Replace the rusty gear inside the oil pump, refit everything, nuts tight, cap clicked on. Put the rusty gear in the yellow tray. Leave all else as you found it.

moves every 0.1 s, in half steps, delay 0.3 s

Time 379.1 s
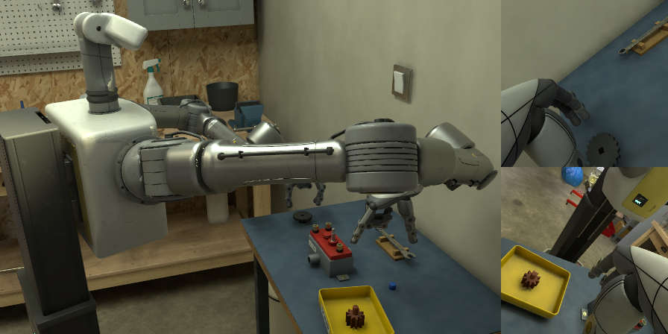C521 R568629479499600499400499507075t509491633i517616633m507547580r489543571e545558417 L534651573500600500404500473066t512490634i525408636m507408635r489457572e448601633

Rt501508501i499487503 L496514502
Rt502511501i500486502 L496526502
Ri500489500 L496536502
Ri500492498 L497538500
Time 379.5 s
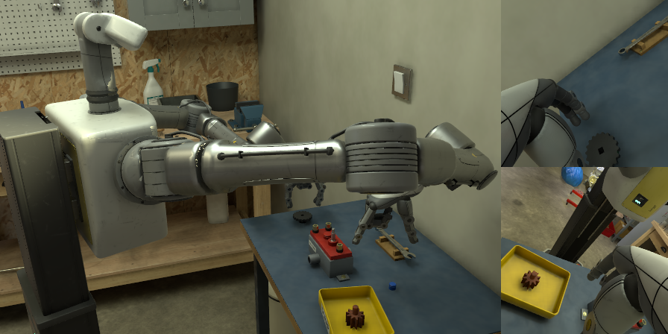C521 R568629479499600499400499507067t509493633i516606636m507547580r489543571e545558417 L534652573500600500404500473066t512490634i525408636m507408635r489457572e448602633

Rt501503499i500492495 L497532500e500514494
Rt501506499i500492492 L497520500t500498500i500502500m500503500
Rt502509496i500490490 Lt501496500i500504500m500505500
Rt502510493i500490493 Li500504500m500505500
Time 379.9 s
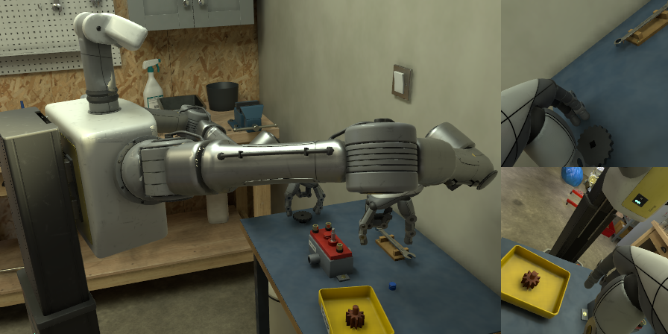C521 R568629479499600499400499507051t511502634i516592634m507547580r489543571e545558417 L533660573500600500404500473066t512490634i525408636m507408635r489457572e447607632

Rt503510490i501490497 Lt501496500i500505500m500505500
Rt502509492i501490499 Lt500501500i500505500m500505500
Rt502509495i501494499 Li500505500m500505500
Rt501508499i500495500 Li500505500m500505500
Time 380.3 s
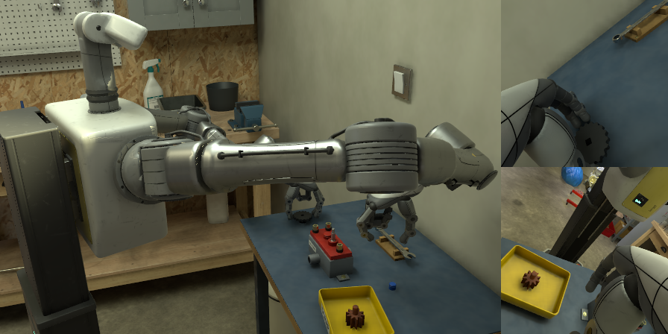C521 R568629479499600499400499507031t513516627i517579624m507547580r489543571e546558417 L533661573500600500404500473057t512487634i525413636m507413636r489457572e447607632

Rt501506499i500497500 Li500505500m500505500
Rt501505500 Li500506500m500505500
Li500502500m500506500
Rt501504500i500499500 Lt500498500m500501500
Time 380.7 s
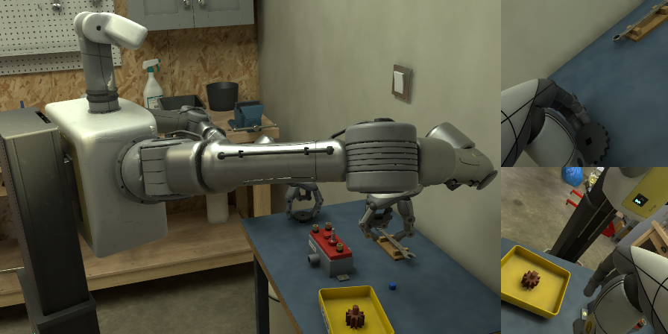C521 R568629479499600499400499507018t516525622i518572624m507547580r489543571e546558417 L533661573500600500404500473053t512488634i525419636m507420636r489457572e447607632

Rt500502499i501496499 Lt501491499i500503499m500502499r500500499
Rt500501500i500499500 Lt501485499i499506499m500504498r500500497
Rt500501500 L497494500t501483499i499508499m500507498
L497482500t501485499r500500497
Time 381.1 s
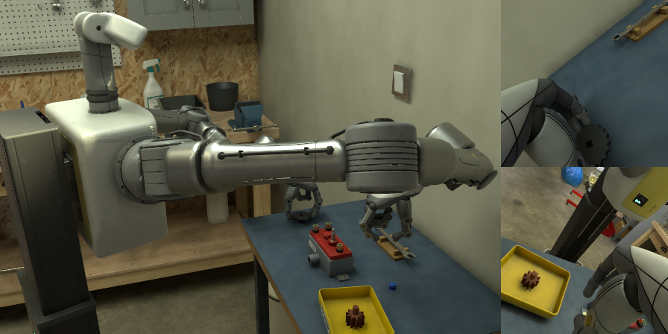C521 R568629479499600499400499507013t516529622i518571624m507547580r489543571e546558417 L533661573500600500404500473052t512489634i526421636m507422636r489457572e447607632

Rt500501500 L497460500t501484498i499510498m500509497r500500497
L497430500t501484498r500500497
L500404497t501484498m499508498r500500497
L502392488t501483498r500499497e524430502
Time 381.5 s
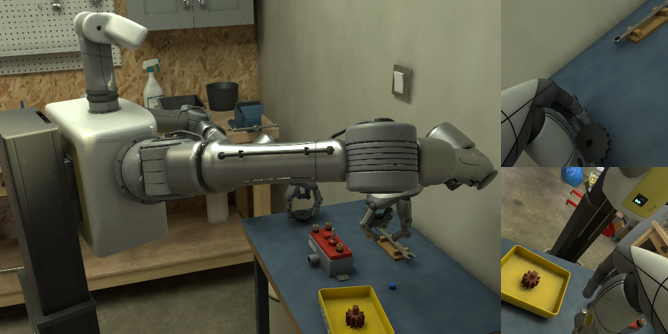C521 R568629479499600499400499507012t516530622i518570624m507547580r489543571e546558417 L533659573500600500404500473049t512487634i526421636m507422636r489456568e447606632

L505398470t501483498i499508498r500499497
L512418439t501483498r500499497
L518446411t501483498r500499497
R497498500 L522474393t501483498
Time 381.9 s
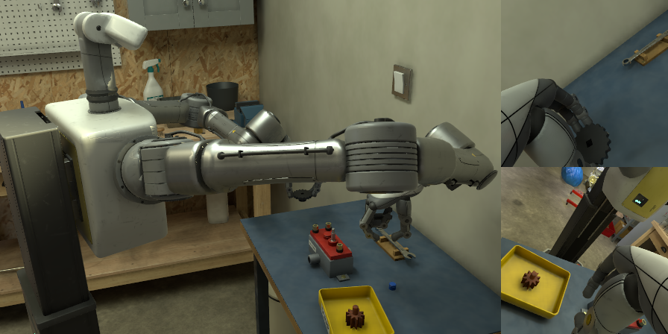C521 R568629479499600499400499507012t516531622i518570624m507547580r489543571e545558417 L534640571500600500404500473049t512487634i526422636m506423635r489456564e450596633

L523492389t501483498r500499499e580496418
L523498389t501483498r500499499e573494417
L522498390t501483498
L521498389500498500500t500483498
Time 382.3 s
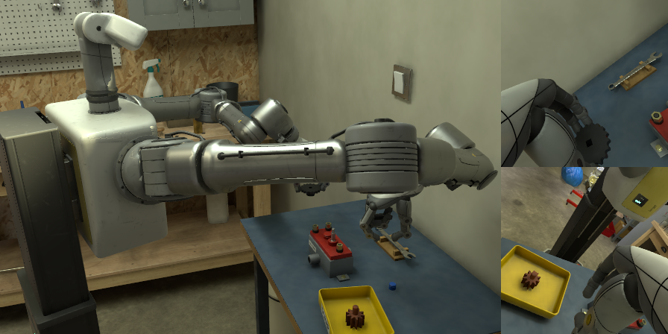C521 R568629479499600499400499507012t516531622i518570624m507547580r489543571e545558417 L538631553500600500404500473049t512487634i526422635m506423635r489455561e463590623

L521498392t500483498
L521496397t500483498
L517500415t500483498e534496426
L508508447500500497500t500483498
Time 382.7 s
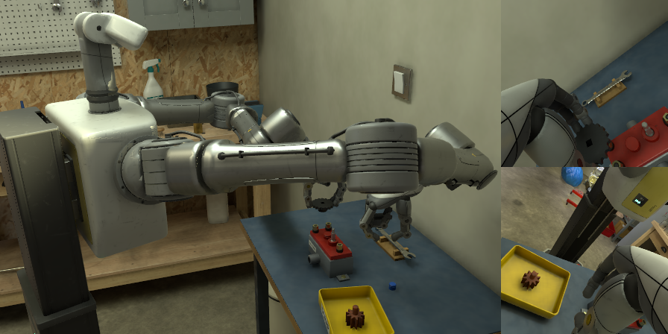C521 R568629479499600499400499507012t516531622i518570624m507547580r489543571e546558417 L544631527499600500404499472049t512487634i526422635m506423635r489454560e481589600

L501512477t500483498
L498508496t500483498
L499500502t500483498m501508498
Lt500483498
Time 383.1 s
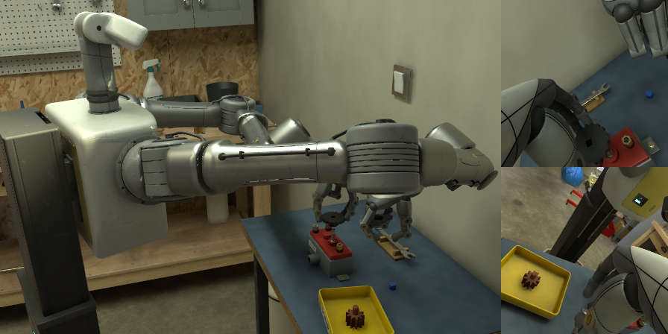C521 R568629479499600499400499507012t516531622i518570624m507547580r489543571e546558417 L547633514499600501404500472049t512487634i526422635m506423635r489454560e485588589

Lt500483498
L497498500t500483498
L497504500t500483498
L497508503498500499500t500483498
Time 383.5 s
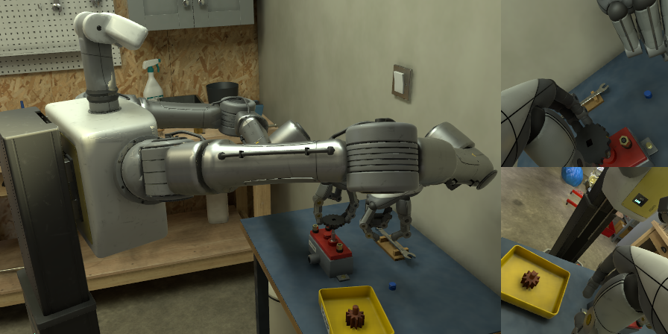C521 R568629479499600499400499507012t516531622i518570624m507547580r489543571e546558417 L547634514500600500404500472049t512487634i526422635m507423636r489454560e486589588

L499510502t500483498
L499508502t500483498
L497510500t500483498
L497510500t500483498
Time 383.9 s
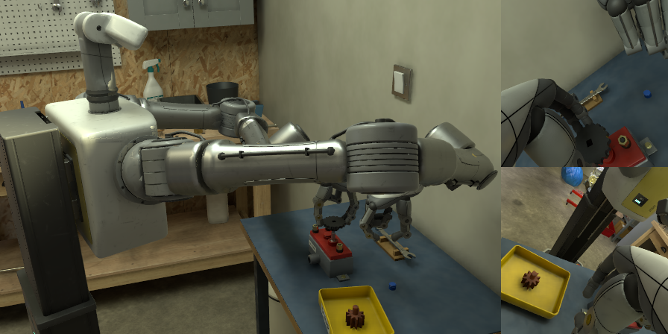C521 R568629479499600499400499507012t516531622i518570624m507547580r489543571e546558417 L547635514500600500404500472049t512487634i526422635m507423636r489454560e485591589

L497508500t500483498
L497508500t500483498
L497508500t500483498
L497510500t500483498i499508499
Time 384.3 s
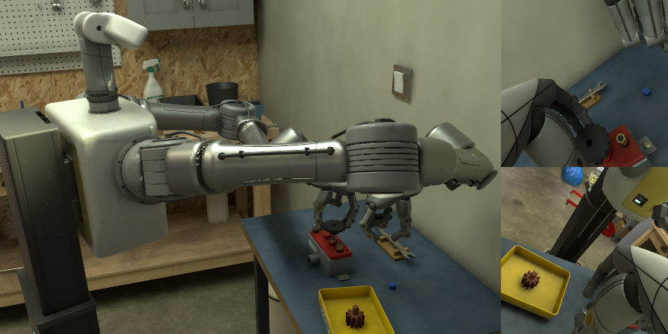C521 R568629479499600499400499507012t516531622i518570624m507547580r489543571e546558417 L548638514500600500404500472049t512487634i526422635m507423636r489454560e485592589

L497510500t500483498
L497510500t500483498
L497508500t500483498
L497508500t500483498
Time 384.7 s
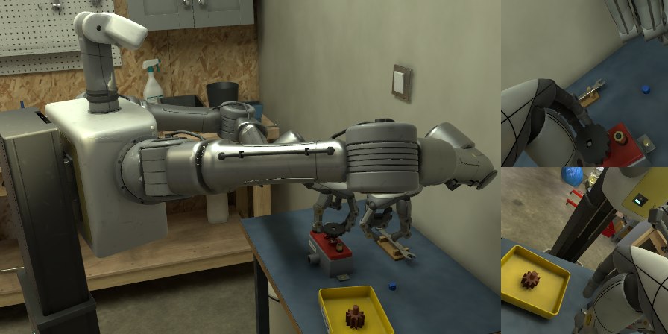C521 R568629479499600499400499507012t516531622i518570624m507547580r489543571e546558417 L548640514500600500404500472049t512487634i526422636m507423636r489454560e485594589

L497506500t500483498
Lt500483498
Lt500483498
Lt500483498
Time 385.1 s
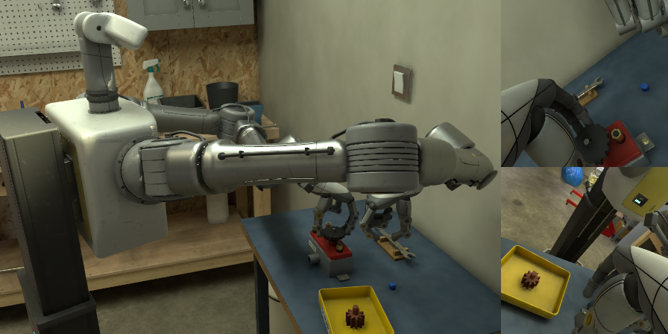C521 R568629479499600499400499507012t516531622i518570624m507547580r489543571e546558417 L548643514500600500404500472049t512487634i526422636m507423636r489454560e484595589

L497498500t500486499i499507499m499507498
Lt500494499i500503499m500503499
Lt500501500i500499500m501500500
Lm500499500
Li500499500m500499500
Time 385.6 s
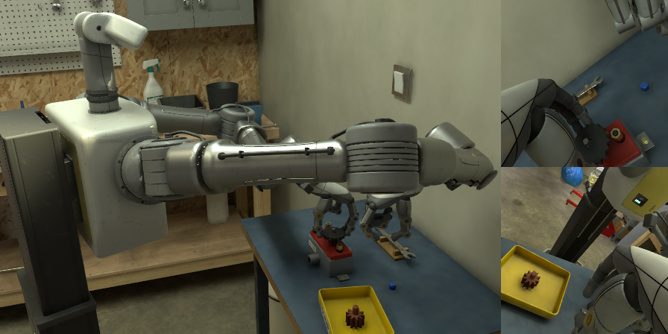C521 R568629479499600499400499507012t516531622i518570624m507547580r489543571e546558417 L548643514500600500404500472049t512488634i526422636m507423636r489454560e484595589

Lt500500501i500499500m500499500
Lt500502500i500498500m500497500
Lt499505500i500493500m500493500r500501502
Lt499506500i500488500m500488500r500501506
R500504503 L497488500t500503500r500501507
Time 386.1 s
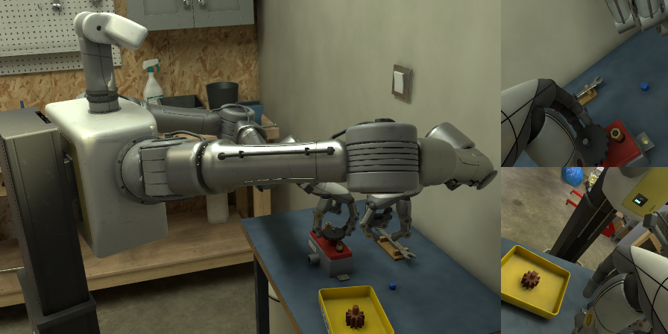C521 R568629479499600499400499507012t516531622i518570624m507547580r489543571e546558417 L548643514500600500404500472054t512490634i526419636m508420636r489454560e484595589

R502514507500504500500 L496474502t500499500r500501506
R508534512502510501500 L494458508t501497500r500501505e502474507
R514554517503516503500 L490450518t501497500m499499500r500501504e499470517
R520570522502518504500 L483456548t501497500e485476545
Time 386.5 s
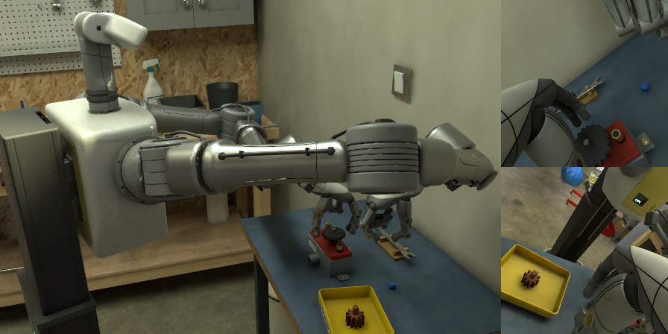C521 R569630480499600499400499507012t516531622i518570624m507547580r489543571e546558417 L548641514500600500404500472070t511495634i526408636m508409636r489455566e485595589

R524580528502522504500 L471472583e468488575
R522578529502522504500 L463482605e454496592
R519570524503520503500 L461486608e445496595
R513550516503514500500 L460486605
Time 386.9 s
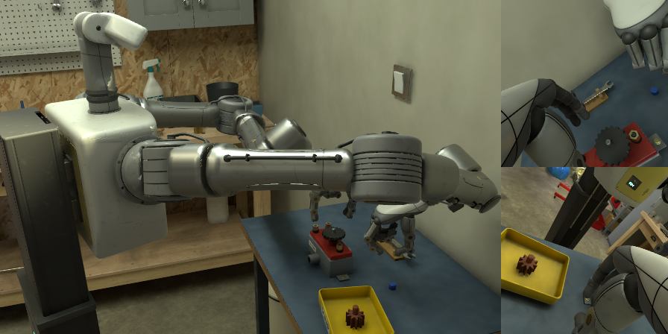C521 R572642483496600500402496518012t516531622i518570624m507547580r489543571e548564421 L545633521501600500404501472067t512491634i526408636m507408636r489456571e484590593

R508530509503510500500 L460486605
R503512505 L462484607
L462486607
L462486607e422484573
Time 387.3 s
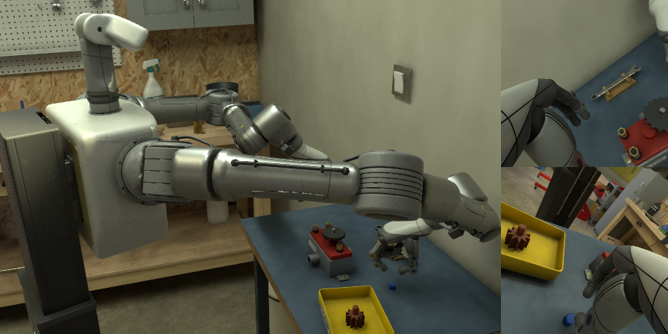C521 R577656488494600502405493531012t516531622i518570624m507547580r489543571e552574427 L537629545501600499404501472067t512491634i526408636m507408636r489456571e469589617

L462484607
L462484607
R497498500 L462486607
L463486605
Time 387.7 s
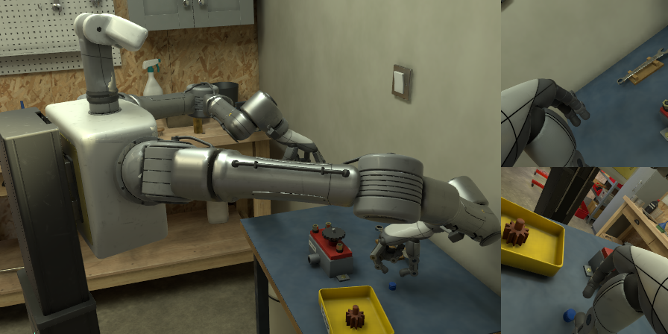C521 R577657488494600503405493532012t516531622i518570624m507547580r489543571e552575427 L530627568501600500404501472067t512491634i526408636m507408636r489456571e452586633

L463486605
L464486601e411478537
L466486592
L473488569
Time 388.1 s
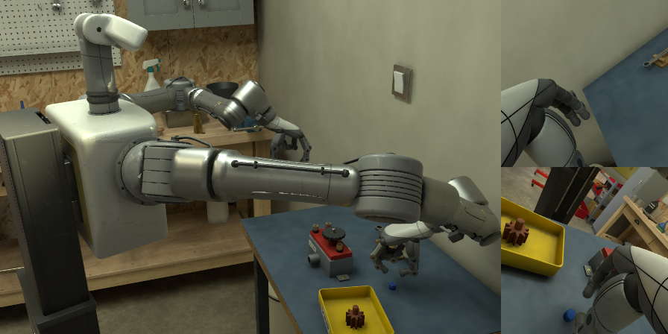C521 R577657488494600503405493532012t516531622i518570624m507547580r489543571e552575427 L523624590501600500404500472067t512491634i526408636m507408636r489456571e433584645

L482494545
L491496523
hold
hold
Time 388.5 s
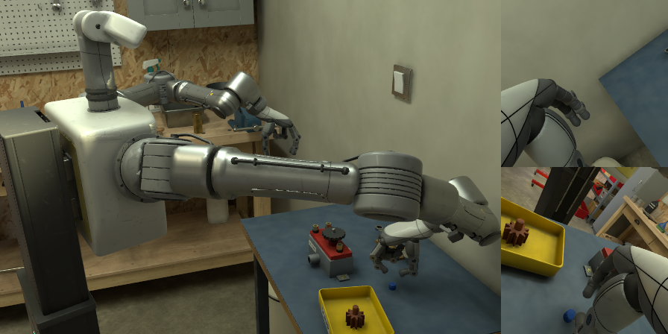C521 R577657488494600502405493532012t516531622i518570624m507547580r489543571e552575427 L518622604501600500404500472067t512491634i526408636m507408636r489456571e421581649

L498498499500502500500
hold
L497498500500500500500
hold
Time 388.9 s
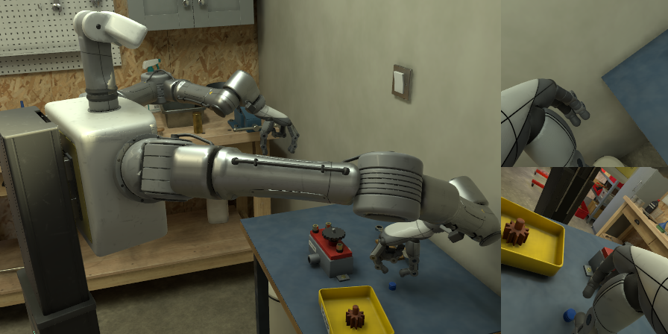C521 R577657488494600503405493532012t516531622i518570624m507547580r489543571e552575427 L517622606500600500404500473067t512491634i526408636m507408636r489456571e418580649

R497508500
R497520500500502500500
R496532502499502502500
R496538502
R497536500
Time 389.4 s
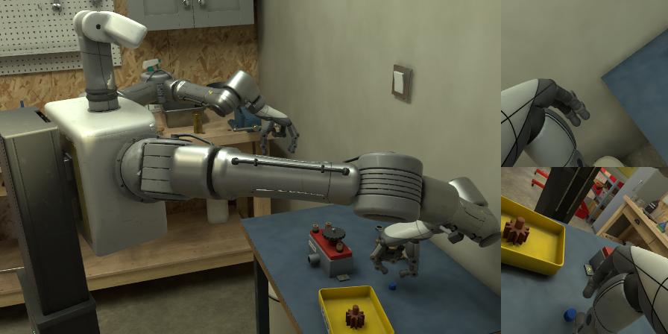C521 R577658488494600502405493532012t516531622i518570624m507547580r489543571e552575427 L517622606500600500404500473067t512491634i526408636m507408636r489456571e418580649

R497524500i500499500
R497512500t501504500i501495500
R497504500498502499500
Ri501495500
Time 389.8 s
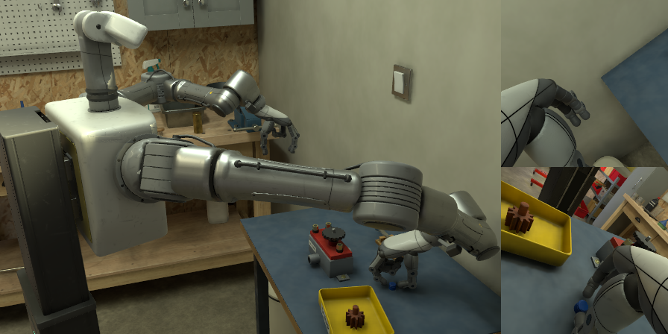C521 R577666489493600502406493533012t516531622i518570624m507547580r489543571e553579429 L517622606500600500404500473067t512491634i526408636m507408636r489456571e418580649

R497500500500500500500t500504501i500495500
Ri500495500
Rt499500500i500499499
Rt500503499i501496498m500500499r500500499
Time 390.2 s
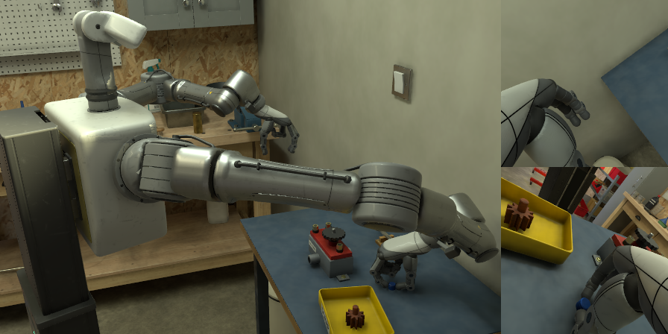C521 R577666489493600502406493533005t517535622i519565624m507547580r489543571e553580429 L517622606500600500404500473067t512491634i526408636m507408636r489456571e418580649

Rt500506498i501493496m500500496r500500497
Rt500508498i501492496r500500497
R497492497t500508498i501492497m500500497r500500497
R496478499t500508498m500500497r500500497
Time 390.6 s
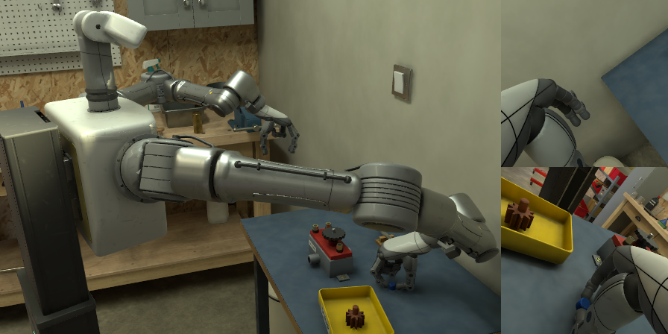C521 R577666489493600502406493533004t517536622i519563623m507547579r489544570e553580430 L517622606500600500404500473067t512491634i526408636m507408636r489456571e418580649

R497454500t500508498m500500497r500500497
R497430500t500507498m500500497r500500497
R496410502t500507498m500500497r500501497
R490402505t500507497m500500497r500501497
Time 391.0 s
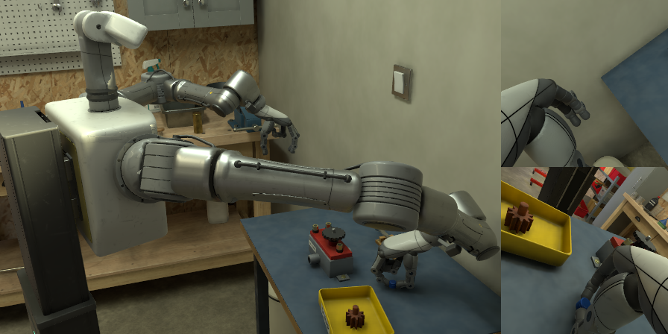C521 R577662489493600502406493533003t517536622i519563624m507547574r489544566e552578428 L517622606500600500404500473067t512491634i526408636m507408636r489456571e418580649

R476408519t500507497m500500497r500501497
R457420535t500507498m500501497e496458502
R439446550t500507498r500501498
R425472560t500507498r500502499
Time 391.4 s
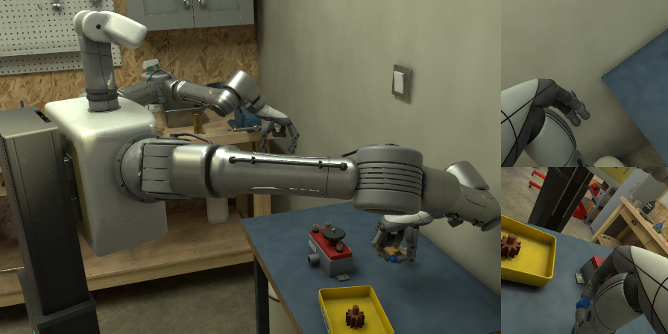C521 R575644490494600502406493533002t517537621i519563624m507547570r489545562e551569425 L517622606500600500404500473067t512491634i526408636m507408636r489456571e418580649

R419490565t500507498m500501499
R417498566t500507498
R423500560t500507498
R431500554t500507498
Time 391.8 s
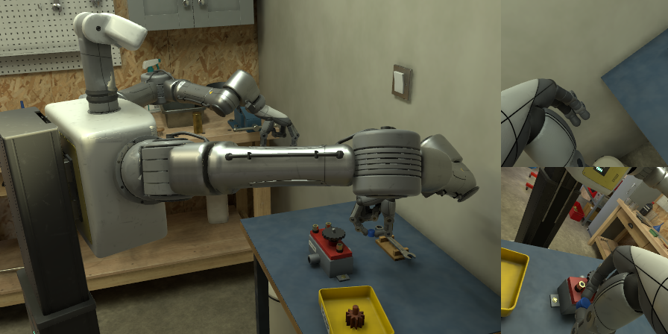C521 R563637500494600501406494533003t517536621i519563624m507548568r489546560e550564425 L517622606500600500404500472067t512491634i526408636m507408636r489456571e418580649

R451504540t500507498
R471510522t500507498
R487510510t500507498
Rt500507498
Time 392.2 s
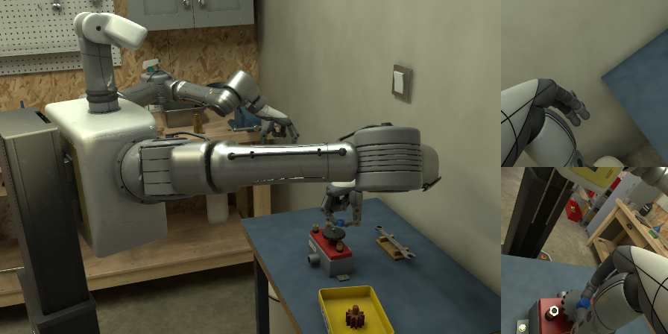C521 R548637513494600501406493533003t517536621i519563624m507549568r489547560e552564430 L517622606500600500404500473067t512491634i526408636m507408636r489456571e418580649

Rt500507498
Rt500507498
Rt500507498
R497504497501500498500t500507498
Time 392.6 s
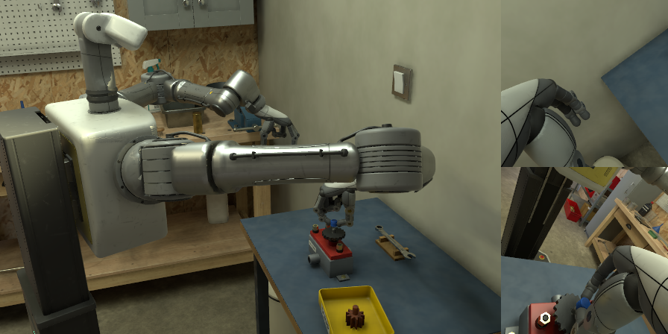C521 R546638514493600502406493533003t517536621i519563624m507549568r489547560e552565431 L517622606500600500404500473067t512491634i526408636m507408636r489456571e418580649

R497512497t499507498
R497516497t499507498
R497518500t499507498
R499512502t499507498e504502511
Rt499507498
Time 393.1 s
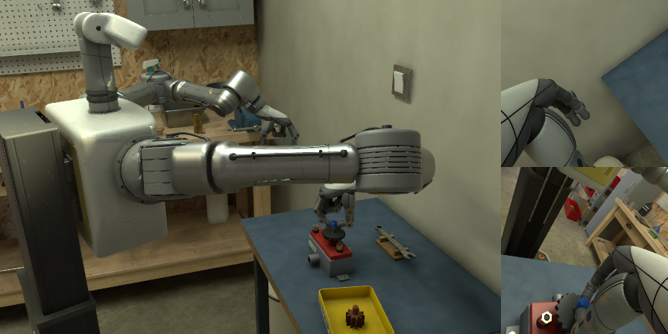C521 R546640514494600502406493533003t517536621i519563624m507549568r489547560e552566431 L517622606500600500404500473067t512491634i526408636m507408636r489456571e418580649

Rt499507498
Rt499507498
Rt499506498i501493497
Rt500503500i501497499
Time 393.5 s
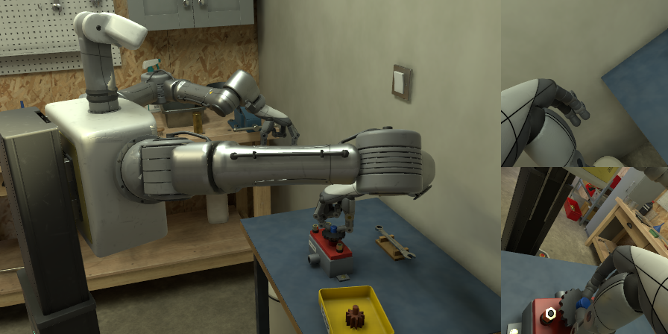C521 R546642514494600502406493533003t517536622i519563624m507549568r489547560e553566431 L517622606500600500404500473067t512491634i526408636m507408636r489456571e418580649

Rt500499500i500501500
hold
hold
Rt500499500i500501500
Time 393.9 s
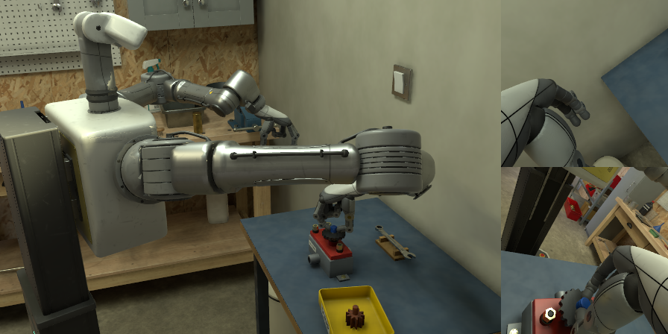C521 R546642514494600502406493533004t517536622i519563624m507549568r489547560e553566431 L517622606500600500404500473067t512491634i526408636m507408636r489456571e418580649

Rt500498500i500502500
R497490497t499496500i499504500
R497480497m500500501r500499501
R497476500500500497500t500498500i500503500m500499506r500498505
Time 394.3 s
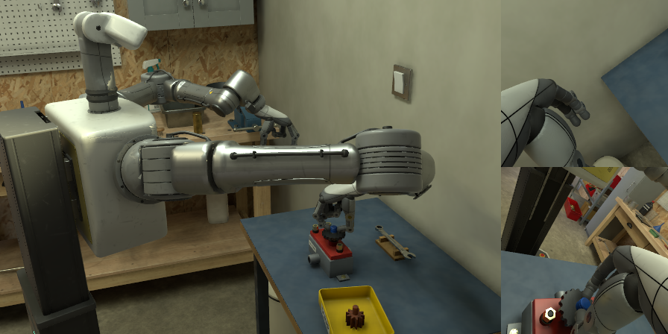C521 R546642514494600502406493533007t517534622i519565624m507549568r489547560e553566431 L517622606500600500404500473067t512491634i526408636m507408636r489456571e418580649

R499478502498500493500m500498508r500499506
R499484502498500490500i500501500m500498508r500499506
R499490502498500490500i500498500m500499507r500498507
R497496500t500504501i500495500m500500505
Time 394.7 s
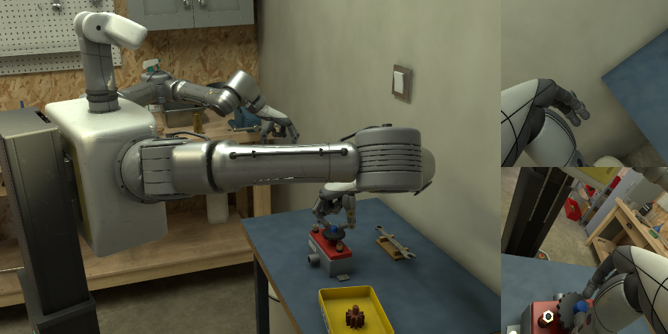C521 R546639514495600502406495533012t517531622i518569624m507548571r489545564e552564431 L517622606500600500404500473067t512491634i526408636m507408636r489456571e418580649

R497498500498500499500i501495500
Rt501504500i501494500
Rt501506500i501494500
Ri500494500
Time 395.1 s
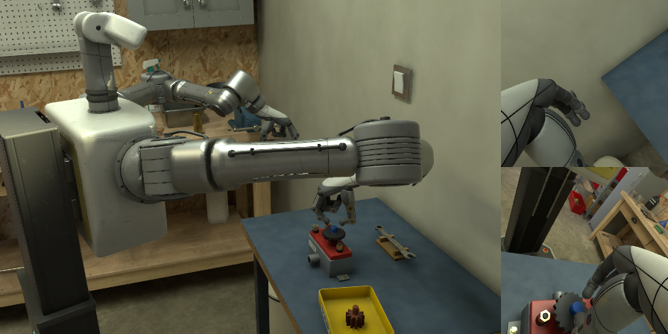C521 R547637514500600501406500533008t517533622i518567624m507546580r489543571e552562431 L517622606500600500404500473067t512491634i526408636m507408636r489456571e418580649

Rt501505500i500494500
R496502499t501505500i500494500
R497506500t501505500
R498510499t500502500i500499499
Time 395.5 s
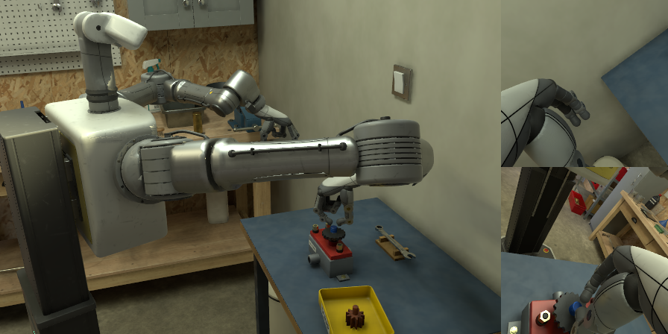C521 R547638514500600500406500533000t518539623i519560624m507547580r489543572e552562431 L517622606500600500404500473067t512491634i526408636m507408636r489456571e418580649

R498512499t500505498i501494497m500500499r500501499
R498516499t501504498i501496498m500500496r500500497
R498520499t501509497i502492497r500500497
R500522497t502515494i503486493m500500496r500500497
